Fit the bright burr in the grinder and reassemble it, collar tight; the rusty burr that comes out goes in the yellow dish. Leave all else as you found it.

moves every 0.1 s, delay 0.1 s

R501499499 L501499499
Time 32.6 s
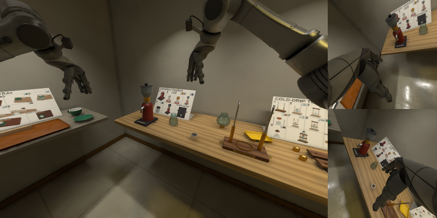C520 R533508374500600500491500600104t509490633i525612635m507613635r489613631e599505312 L413522363500600500509500400104t509510633i525388635m506387635r489387631e368521280 E495519

R501498499 L501497499
R500494499e499495501 L500493499e501495502
R500488498e499489501 L500488499e500489501
R501483498e500485502 L501483498e500484501
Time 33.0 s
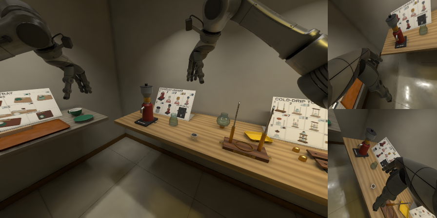C520 R533508374500600500491500600104t509490633i525612635m507613635r489613631e599505312 L413521363500600500509500400104t509510633i525388635m507387635r489387631e369521280 E495519

R501479498e499481502 L501478498e501481502
R501474499e497478501 L501474499e502478503
R501473499e496478501 L500474499e503478503
R500477499e497480501 L500476499e502480503
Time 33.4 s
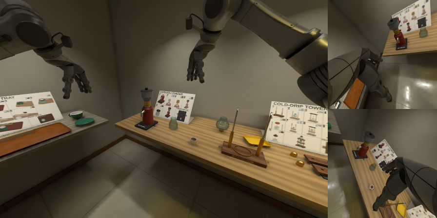C520 R533507373500600500491500600104t509490633i525612635m507613635r489613631e599505312 L414520363500600500509500400104t509510633i525388635m507387635r489387631e369521280 E495519

R500479499e498481502 L501478499e501481503
R500479499e499480502 L501479499e501480502
R501478499e499480501 L501479498e501480502
R501479498e499481501 L500479498e501481502
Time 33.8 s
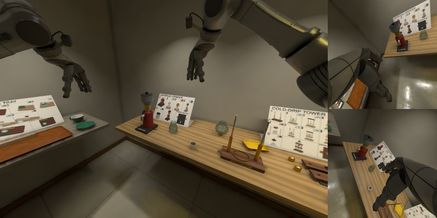C520 R533507374500600500491500600104t509490633i525612635m507613635r489613631e598505312 L414520363500600500509500400104t509510633i525388635m507387635r489387631e369521281 E495519

R501479498e499481502 L500479499e501481502
R500479499e499480502 L501478499e501480502
R500478499e499480502 L501478499e501479502
R501478499e499480502 L501478499e501479502
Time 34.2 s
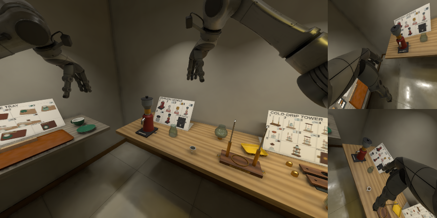C520 R533507373500600500491500600104t509490633i525612635m507613635r489613631e598505312 L414520363500600500509500400104t509510633i525388635m507387635r489387631e369521280 E495519

R501478499e499480501 L501477498e501479502
R501479498e499480501 L501478498e501480502
R501479498e499481501 L500479499e501481502
R501480499e499481502 L500480499e501481502
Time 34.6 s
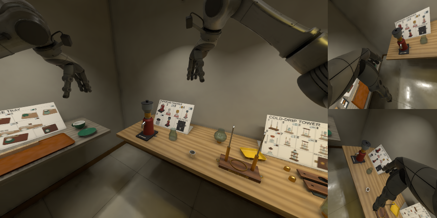C520 R533507373500600500491500600104t509490633i525612635m507613635r489613631e598505312 L414520363500600500509500400104t509510633i525388635m507387635r489387631e369521280 E495519

R500479499e499481502 L500479499e501481502
R500479499e499481502 L501479499e501480502
R501482498e500482502 L501482498e500481501
R501488498e502486502 L501487498e499486501
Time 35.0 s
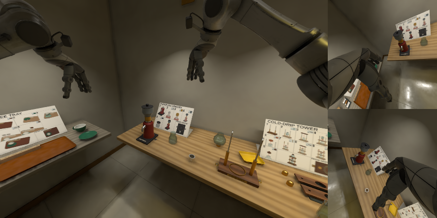C520 R533507373500600500491500600104t509490633i525612635m507613635r489613631e598505312 L414520363500600500509500400104t509510633i525388635m507387635r489387631e369521280 E495519

R501493499 L501492499e500493502
hold
hold
hold
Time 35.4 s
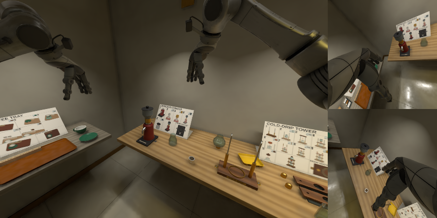C520 R533509374500600500491500600104t509490633i525612635m507613635r489613631e599505312 L414522363500600500509500400104t509510633i525388635m507387635r489387631e368521280 E495519

hold
hold
B502502498
B506506496
B511511493
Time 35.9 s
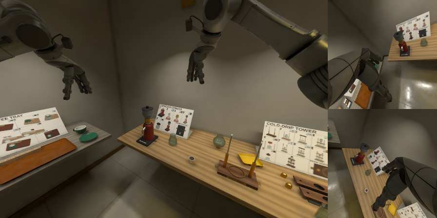C520 R533508373500600500491500600104t509490633i525612635m507613635r489613631e599505313 L414521363500600500509500400104t509510633i525388635m507387635r489387631e368521280 E495519

L498501501 B516516490
B521520487
B525524484
B529528481
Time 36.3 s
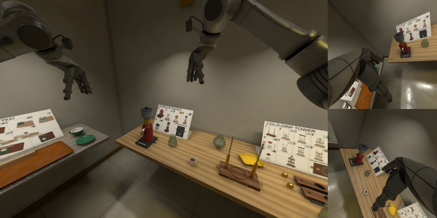C520 R533509374500600500491500600104t509490633i525612635m507613635r489613631e599505313 L413522363500600500509500400104t509510633i525388635m507387635r489387631e368521281 E495519

B532532479
B536535477
B540539474
B543541472
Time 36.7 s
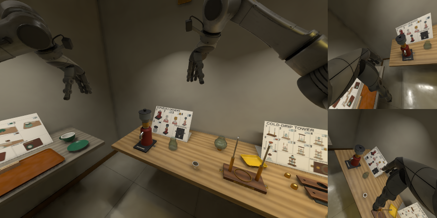C520 R533508374500600500491500600104t509490633i525612635m507613635r489613631e599505313 L413521363500600500509500400104t509510633i525388635m507387635r489387631e368521281 E495519

B545543471
B548546470
B549548468
B551549467
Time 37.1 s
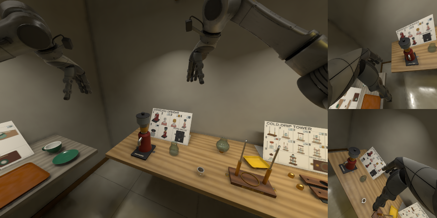C520 R533509374500600500491500600104t509490633i525612635m507613635r489613631e599505313 L414522363500600500509500400104t509510633i525388635m507387635r489387631e368521280 E495519

B552550467
B553550467
B553550466
B553550466
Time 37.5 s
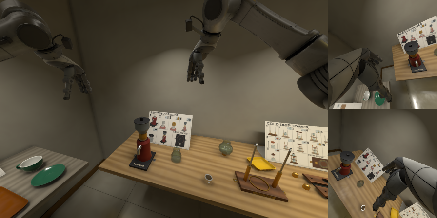C520 R533508374500600500491500600104t509490633i525612635m507613635r489613631e599505312 L414522363500600500509500400104t509510633i525388635m506387635r489387631e369521280 E495519

B552549467
B551548468
B549547468
B547545469
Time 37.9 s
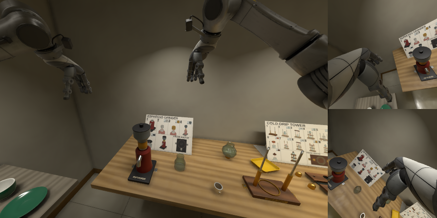C520 R533508373500600500491500600104t509490633i525612635m507613635r489613631e599505312 L414522363500600500509500400104t509510633i525388635m507387635r489387631e369520280 E495519

B545543471
B542541473
B538538476
B535534478
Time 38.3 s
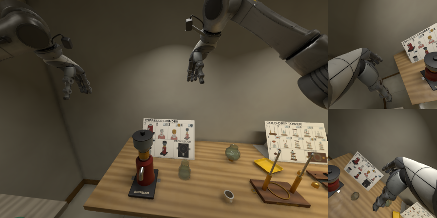C520 R533508373500600500491500600104t509490633i525612635m507613635r489613631e600505312 L414522363500600500509500400104t509510633i525388635m507387635r489387631e369520280 E495519

B532530479
B528527482
B523523485
B519519488
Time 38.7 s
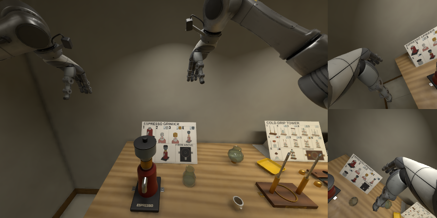C520 R534508373500600500491500600104t509490633i525612635m507613635r489613631e600505312 L414522362500600500509500400104t509510633i525388635m507387635r489387631e369520280 E495519

B515515490
B510510493
B505505497
hold
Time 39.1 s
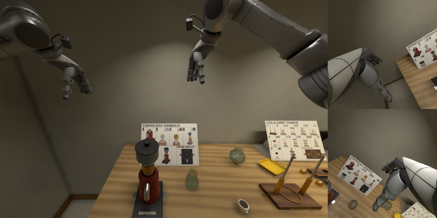C520 R534508373500600500491500600104t509490633i525612635m507613635r489613631e600505312 L414522362500600500509500400104t509510633i525388635m506387635r489387631e369520279 E495519

hold
hold
hold
hold
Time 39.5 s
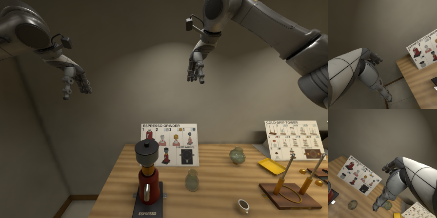C520 R533508373500600500491500600104t509490633i525612635m507613635r489613631e599505312 L414521362500600500509500400104t509510633i525388635m507387635r489387631e368520280 E495519

E497508
R501499498 E488530
E478557
E471575
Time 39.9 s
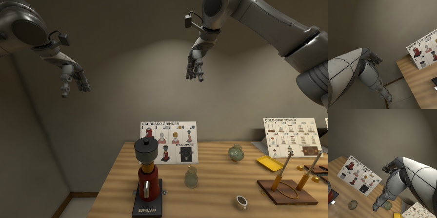C522 R531508374500600500490500599104t509490633i525612635m507613635r489613631e598504313 L412521361500600500511500401104t509510633i525388635m507387635r489387631e368520278 E494521

E473570
E482547
hold
hold
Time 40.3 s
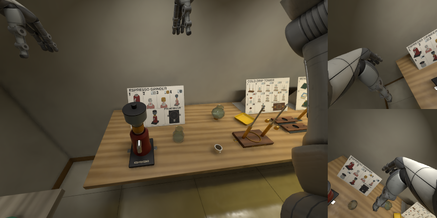C539 R515502378500600500479500598104t509490633i525612635m507613635r489613631e588498325 L398515352500600500522500402104t509510633i525388635m507387635r489387631e363514265 E488537

hold
hold
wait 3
Lt499504498i500494497m500497498r500499500
Lt498514494i500484492m500489494r500493496
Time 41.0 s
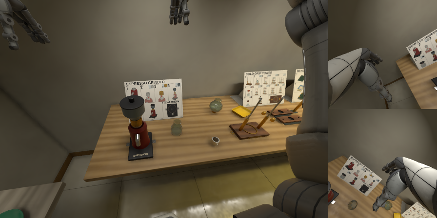C540 R514501378500600500478500597104t509490633i525612635m507613635r489613631e587497326 L396514351500600500523500403104t509510633i525388635m507387635r489387631e363513263 E487539

Lt497523487i500477485m500478486r500484490
Lt498524484i500477481m500478483r500476483
Li500487487m500482484r500478482
Li500493491r500487488
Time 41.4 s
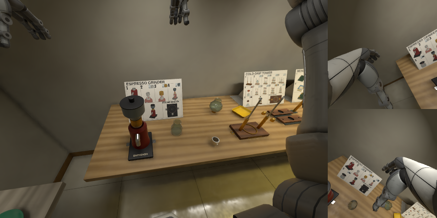C540 R514501378500600500478500597104t509490633i525612635m507613635r489613631e587497326 L396514351500600500523500403104t506530624i525365620m507367622r489370621e363513263 E487539

Lr500494493
Lt500501499i500498498
Lr500499499
Rr500498500
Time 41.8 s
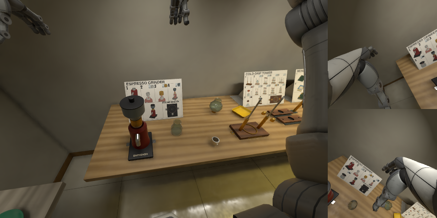C540 R514501378500600500478500597104t509490633i525612635m507613635r489613631e587497326 L396514351500600500523500403104t506539615i525358612m507358613r489357608e363513263 E487539

Rr499474500
Ri501500500r499442481
Rr500438454
Rr501463447
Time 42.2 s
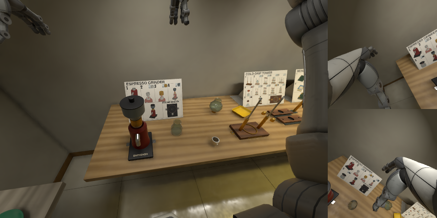C540 R514501378500600500478500597104t509490633i525612635m507613635r487566621e587497326 L396514351500600500523500403104t506539615i525357612m507358613r489356608e363513263 E487539

Rr502488465
Rr501498487
Rr501500493
hold
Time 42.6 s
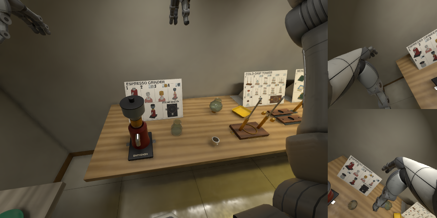C540 R514501378500600500478500597104t509490633i526612635m507613635r489542575e587497326 L396514351500600500523500403104t506539615i525357612m507358613r489356608e363513263 E487539

R500499498500500501500
R498499497499500503500
R495500494498501506500e502501500
R491500492497502510500e505500498
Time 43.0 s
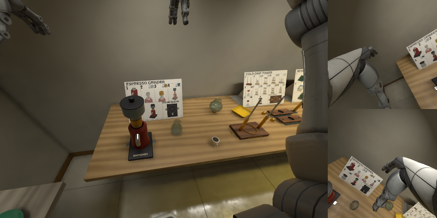C540 R512501378497600499478501598104t509490633i526612635m507613635r490543571e587498326 L396514351500600500523500403104t506539615i525357612m507358613r489356608e363513263 E487539

R488499489496502513500e506500497
R485499487494503516500e508501497
R484498484491505520500e510502497
R482495481488506523500e512502496
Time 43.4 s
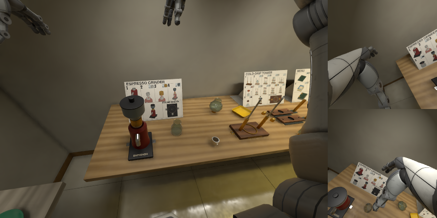C540 R505501373476597492482504598104t509490633i526612635m507613635r490543571e590497325 L396514351500600500523500403104t506539615i525357612m507358613r489356608e363513263 E487539

R481492479484507526500e513502495
R481489477480509528500e515503493
R482484476475511531500e516504493
R484478478470513533500e518504492
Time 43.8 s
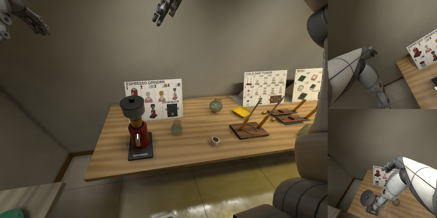C540 R495496363440576474489524596104t509490633i526612635m506613635r490543571e597497322 L396514351500600500523500403104t506539615i525357612m507358613r489356608e363513263 E487539

R489473482465515535500e520504490
R494468487459518536500e521506489
R501464495453519536500e521507489
R509462506448521538500e521507488
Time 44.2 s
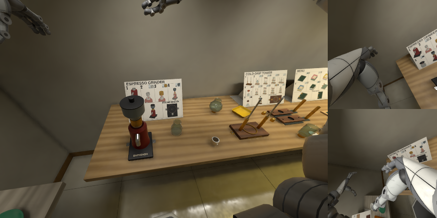C540 R489482356407518467487567573104t509490633i526612635m506613635r490543571e605498317 L396514351500600500523500403104t506539615i525357612m507358613r489356608e363513263 E487539

R515461517442522539500e521508488
R518460525439521541500e517509491
R516462530438519543500e511509496
R512468530439517543500
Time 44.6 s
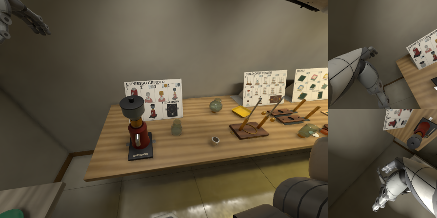C540 R495462366414452514452588509104t509490633i526612635m506613635r490543571e614501311 L396514351500600500523500403104t506539615i525357612m507358613r489356608e362513263 E487539

R511478530440514542500
R511491530440513541500
R513506529439512540500
R514521526440512538500
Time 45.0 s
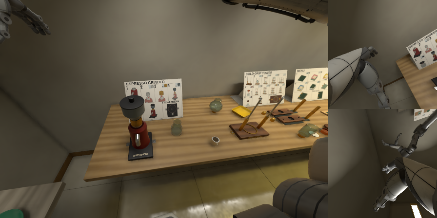C540 R501455383456455578410528465104t509490633i526612635m506613635r490543571e615503312 L396514351500600500523500403104t506539615i525357612m507358613r489356608e363513264 E487539

R514534523441513537500
R513545517442515535500
R512554510445516533500
R512560502448519530500
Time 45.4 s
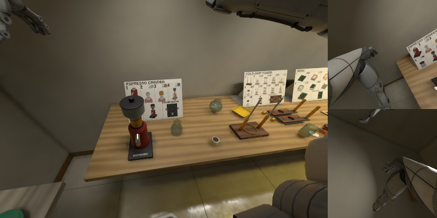C540 R508474393482521596411455493104t509490633i526612635m506613635r490543571e615506314 L396514351500600500523500403104t506539615i525357612m507358613r489356608e363513263 E487539

R512563495450521527500
R513563487454523523500
R514560481459524518500e497504506
R515556477463525514500e495504507
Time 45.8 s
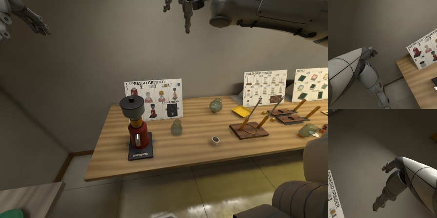C540 R514504390489576565441443557104t509490633i526612635m506613635r490543571e615509315 L396514351500600500523500403104t506539615i525357612m507358613r489356608e363513263 E487539

R516552474467526511500e495503506
R517547472471526507500e496503506
R518541472475524504500e496503506
R518534473480522501500e496503505
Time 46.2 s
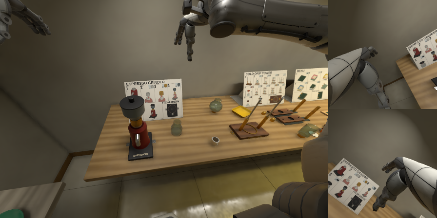C540 R521527378492596527478472593104t509490633i526612635m506613635r490543571e615511317 L396514351500600500523500403104t506539615i525357612m507358613r489356608e363513263 E487539

R518528475484520499500e496503505
R516522477487518498500e496502505
R514517480489515497500e496502505
R512513484492512497500e496501504
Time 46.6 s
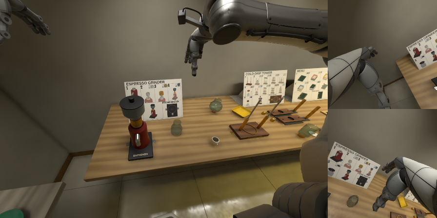C540 R529539367497600507506493600104t509490633i526612635m506613635r490543571e615512318 L396514351500600500523500403104t506539615i525357612m507358613r489356608e363513264 E487539

R509509488494508498500e497502504
R506505492496505498500
R504502495
R501500498500501499500
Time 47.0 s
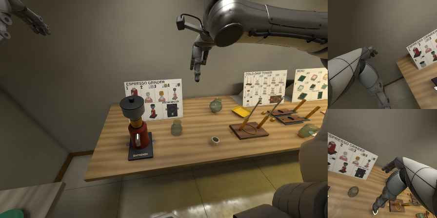C540 R532543363500600500516500599104t509490633i526612635m506613635r490543571e614513318 L396514351500600500523500403104t506539615i525357612m507358613r489356608e363513264 E487539

R500499499
hold
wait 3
R501499497
hold
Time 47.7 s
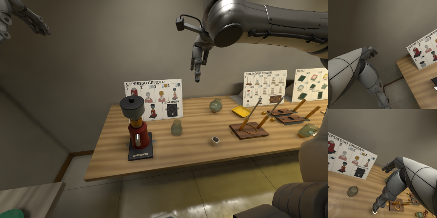C540 R533543362500600500517500599104t509490633i526612635m506613635r490543571e614512319 L396514351500600500523500403104t506539615i525357612m507358613r489356608e363513263 E487539

hold
hold
R497508500500505500500t501505501i500496501m500497500 L506508497502499494500t500499501i500503503m500503503r500504503
R492518500500511500500t501508501i500493501m500493500 L513519495504499488500t501495504i500507507m500507507r500507507
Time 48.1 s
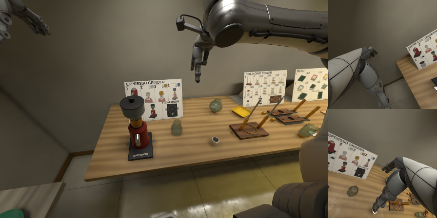C540 R533543362500600500517500599104t509490633i526612635m506613635r490543571e614512318 L396514351500600500523500403104t506539615i525357612m507358613r489356608e363513264 E487539

R487528501500515500500t502510500i500491500m500490500e480498515 L517529493506499482500t501492507i500510509m500510509r500510509
R484535501500519500500t502510500i500490499m500490500e474490514 L522537492507498477500t501489509i500511509m500511509r500510509
R483539501500522500500t500499500i500498500m500499500e467486515 L526542491508497473500t501489508i500506505m500505505r500505504
R483541501500522500500t500510501i500496501m500493500r500500499e462484515 L528545490508497471500t500495504i500504504m500505504r500505504
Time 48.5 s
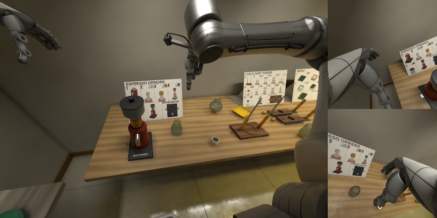C540 R528554363500600500538500593084t511501634i526601636m506602635r490543571e606511324 L405526350524597508525502403104t506531622i525368621m507368622r489367618e356521255 E487539

R485537501500520500500t500502500i500498500m500498500r499500500e463488514 L529546490509498470500i500504503m500504503r500504504
R488530501500517500500m500495500e467493513 L530548490509498470500i500504503r500504503
R492522501500512500500t500499499i500499499r500500501e474493508 L531548490509497470500t500499500
R495514500500508500500t500511500i500496501m500493500r500500499e482496506 L532547491509497470500t500498500
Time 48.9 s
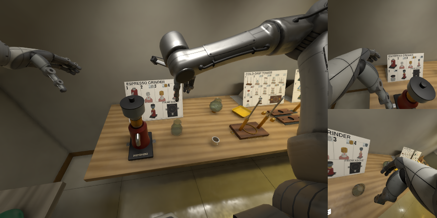C540 R521571364500600499564501577077t511505634i526598636m506598635r489543571e592505329 L419545347560577522530503405104t507526626i525373626m507373627r489372623e350532238 E487539

R498507499500504500500t500499500i500499500m500499500r501500500e491500504 L532546490508498472500t499498501i500503502m500502501
Rt500498500e497501502 L532546490508499473500t500500499i500500499m500499500e496580501
Rr500500501 L530543491507499474500t500500499i500499500m500499500e504601503
L527538492507499477500t500500499i500498499e516610501
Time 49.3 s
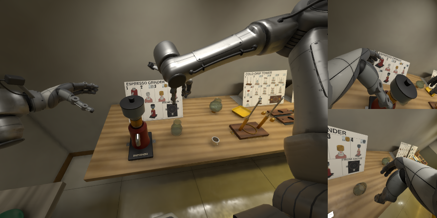C540 R519575364500600499570500572073t511507634i526596636m506595635r490543571e587504331 L432564345584544532535502406104t507524627i525376627m507375627r489373623e347555233 E487539

L520529494506499482500
L514520495504499487500
L509510497502499492500
hold
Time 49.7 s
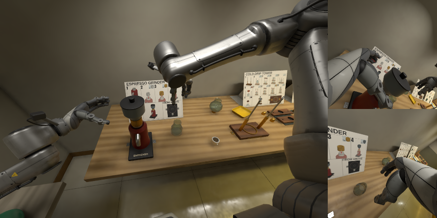C540 R519575364500600499570500572075t511505634i526596635m506596635r489543572e587504331 L441576342591518536537501407104t507522626i525374626m507373627r489373623e354592232 E487539

hold
hold
L501500499
hold
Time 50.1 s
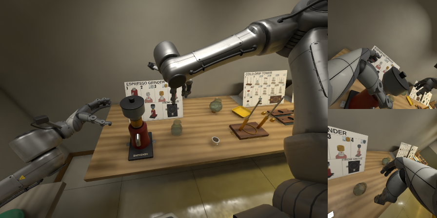C540 R519575364500600499570500572075t511505634i526596635m506596635r489543572e587504331 L442577342592515537537500407104t507522626i525374626m507373627r489373623e356596232 E487539

L501499499
hold
hold
L502498499
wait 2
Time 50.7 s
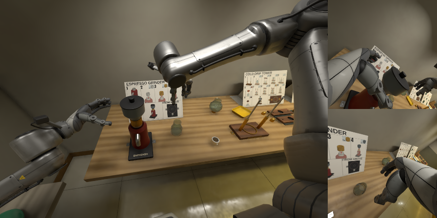C540 R519575364500600499569500572075t511505634i526596635m506596635r489543572e587504331 L442577342592515537537500407104t507522626i525374626m507373627r489373623e356596232 E487539

hold
L511501503t500497501i500503502m500504502r500502502
L522504508t501495503i500505504m500506504r500504503
L528505512i500505504r500505503
L529505512t500498501i500502501m500500499r500505503
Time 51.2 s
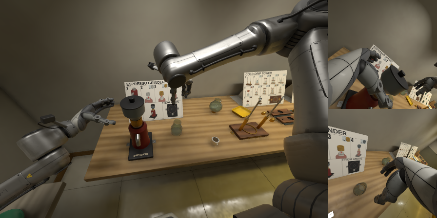C540 R519575364500600499569500572075t511505634i526596635m506596635r489543572e587504331 L446578344592515537537500407104t508520628i525376628m507377629r489375624e359600237 E487539

L527504510t499488503i500507502m500503500r500503502
L524502508t500503498i500502501m500502501e514511524
L521501507t500502499e512507522
L519500507t499495501i500502501m500500499e513508520
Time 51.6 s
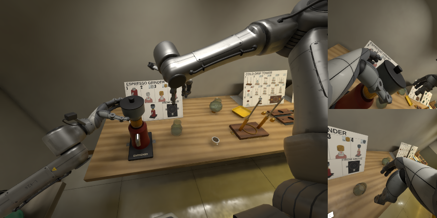C540 R519575364500600499570500572075t511505634i526596635m506596635r489543572e587504331 L458580349592515537537500407104t509513630i525382631m507380630r489380627e366608248 E487539

L517499506t500500501i500500499m500500501e513508518
L515499504t500502500m500500501e511506515
L509499502i500498499m500500501e506503509
Le502501503
